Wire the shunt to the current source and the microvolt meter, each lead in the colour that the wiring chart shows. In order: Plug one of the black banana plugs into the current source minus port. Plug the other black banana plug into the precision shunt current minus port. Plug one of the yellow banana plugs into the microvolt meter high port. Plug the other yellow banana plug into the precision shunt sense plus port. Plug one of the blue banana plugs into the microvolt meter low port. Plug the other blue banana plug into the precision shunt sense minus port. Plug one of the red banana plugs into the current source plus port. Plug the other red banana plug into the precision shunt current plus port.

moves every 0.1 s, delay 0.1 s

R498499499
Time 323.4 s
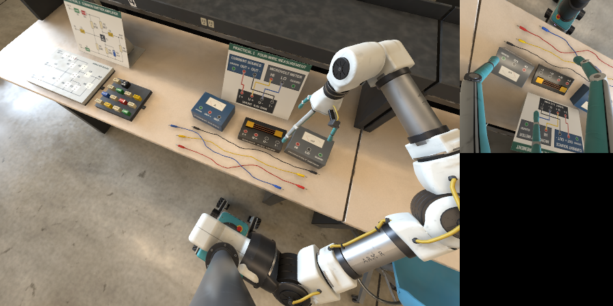C569 R571650330500600500412500548175t500404700i583548700m417548700e607593250

R498498499t500506500i495497500m505497500
R498496500t500512500i490494500m510494500
R498495500t500511500i490494500m510494500
Rt500511500i491495500m509495500
Rt500511500i490495500m510495500
Rt500511500i491495500m509495500
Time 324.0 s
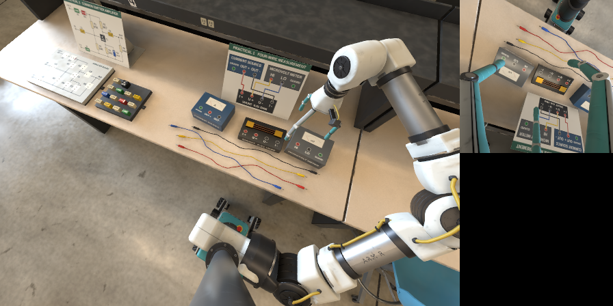C569 R570649330500600500412500548150t500419700i571541700m429541700e607593250

R499499499t500511500i491495500m509495500
Rt500511500i491494500m509494500
Rt500511500i491494500m509494500
Rt500511500i490494500m510494500
R497498499t500511500i490495500m510495500
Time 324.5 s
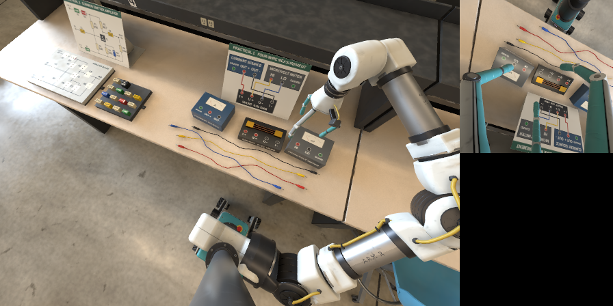C569 R571649330500600500412500548113t500438700i555531700m445531700e607593250

Rt500511500i490495500m510495500
Rt500512500i490494500m510494500
Rt500512500i490494500m510494500
Rt500512500i490494500m510494500
Rt500512500i489494500m511494500
